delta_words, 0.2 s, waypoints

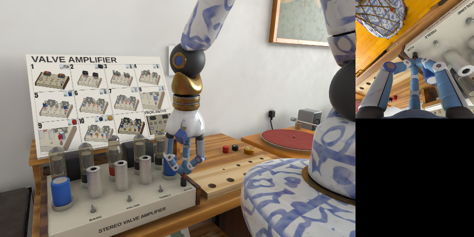R 19 249 494, -1 100 4, -79 -3 61, 1, tips 0 -8 145, 8 4 145, -8 4 146. Base. Camera 1151, 0 25 97, 100 -1 0

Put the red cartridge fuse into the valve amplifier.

R down 1 close 1t500508496i487493493m514493492 B500500500
